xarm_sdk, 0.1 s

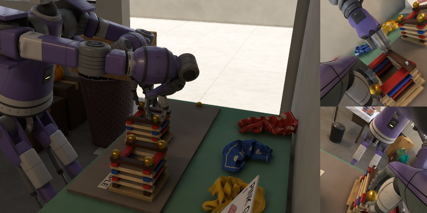R 518 -25 137, 0 0 -100, -99 17 0, 25, tips 15 27 124, 24 66 126, 7 67 125, -10 40 66. L 414 77 137, 0 0 -100, -99 17 0, 24, tips 15 -27 125, 23 -66 126, 6 -67 125, -10 -40 66. Base. Camera 922 -1007 634, -34 85 -39, 93 37 1
right.set_servo_cartesian([518.1, -24.6, 137.3, 180.0, -0.1, -99.7])
right.set_gripper_position(218)
right.move_thumb(15.1, 27.1, 124.4)
right.move_index(23.8, 66.3, 125.7)
right.move_middle(6.6, 67.0, 125.5)
right.move_ring(-10.0, 40.0, 66.1)
left.set_servo_cartesian([414.4, 77.0, 137.1, 179.9, 0.1, -99.8])
left.set_gripper_position(216)
left.move_thumb(15.2, -27.3, 124.8)
left.move_index(23.4, -66.4, 125.8)
left.move_middle(5.9, -66.8, 125.5)
left.move_ring(-9.9, -40.0, 65.8)
base.move(0.0, 0.0, 0.0)

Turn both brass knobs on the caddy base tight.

right.set_servo_cartesian([518.8, -24.6, 137.2, 180.2, -0.2, -99.7])
right.set_gripper_position(160)
right.move_thumb(15.1, 32.1, 124.4)
right.move_index(23.8, 65.3, 125.7)
right.move_middle(5.6, 67.0, 125.5)
right.move_ring(-10.0, 40.0, 66.2)
left.set_servo_cartesian([414.5, 77.1, 135.9, 179.8, 0.1, -99.9])
left.set_gripper_position(56)
left.move_thumb(15.2, -33.3, 124.8)
left.move_index(23.4, -62.2, 125.6)
left.move_middle(5.9, -61.8, 125.5)
left.move_ring(-9.8, -40.0, 65.0)
base.move(-0.1, 0.0, 0.0)
